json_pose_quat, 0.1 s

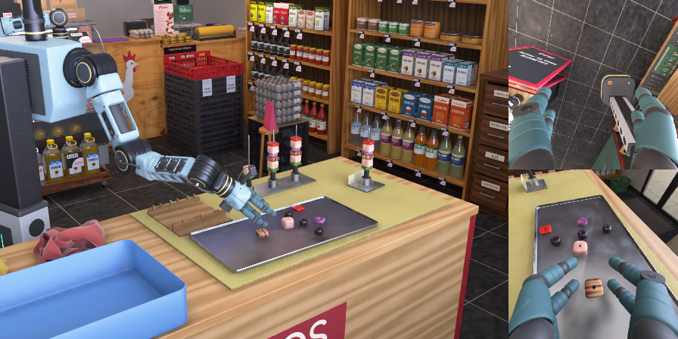R 141 -779 76, 58 -49 -65, -64 -77 0, 42, tips 19 -29 131, 19 29 131, -19 29 131, -19 -29 131. L 419 341 303, 0 0 -100, 0 -100 0, 112, tips 19 66 131, 19 -66 131, -19 -66 131, -19 66 131. Base. Camera -1122 -1576 751, 79 52 -34, 55 -84 0
{"right": {"position": [0.141, -0.779, 0.076], "rotation": [0.145, 0.852, -0.311, 0.396], "gripper": 0.042, "thumb": [0.019, -0.029, 0.131], "index": [0.019, 0.029, 0.131], "middle": [-0.019, 0.029, 0.131], "ring": [-0.019, -0.029, 0.131]}, "left": {"position": [0.419, 0.341, 0.303], "rotation": [0.001, 1.000, 0.000, -0.001], "gripper": 0.112, "thumb": [0.019, 0.066, 0.131], "index": [0.019, -0.066, 0.131], "middle": [-0.019, -0.066, 0.131], "ring": [-0.019, 0.066, 0.131]}, "base": [0.000, 0.000, 0.000]}

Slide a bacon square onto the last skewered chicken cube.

{"right": {"position": [0.141, -0.780, 0.073], "rotation": [0.144, 0.853, -0.309, 0.395], "gripper": 0.041}}
